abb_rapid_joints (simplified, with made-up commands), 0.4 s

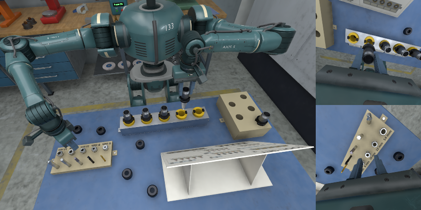R joints 110 71 -122 103 -87 76 -105, 428 -391 111, 0 -1 -100, -71 -70 0, 34. L joints 102 36 -85 125 104 -94 90, 325 96 233, 0 1 -100, 0 -100 -1, 32. Torso joints 426. Base. Camera 760 -64 690, -64 6 -77, 13 99 -3
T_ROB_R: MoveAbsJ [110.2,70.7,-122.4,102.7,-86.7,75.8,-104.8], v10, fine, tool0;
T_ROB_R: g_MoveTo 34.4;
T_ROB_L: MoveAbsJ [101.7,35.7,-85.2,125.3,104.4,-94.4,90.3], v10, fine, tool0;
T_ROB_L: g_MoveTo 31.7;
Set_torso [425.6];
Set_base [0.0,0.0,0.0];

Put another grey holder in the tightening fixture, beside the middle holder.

T_ROB_R: MoveAbsJ [110.2,70.8,-122.4,102.7,-86.7,75.8,-104.9], v10, fine, tool0;
T_ROB_L: MoveAbsJ [101.6,34.7,-85.2,125.0,104.2,-94.2,90.9], v20, fine, tool0;
T_ROB_L: g_MoveTo 20.8;
Set_base [-0.2,-0.2,0.0];
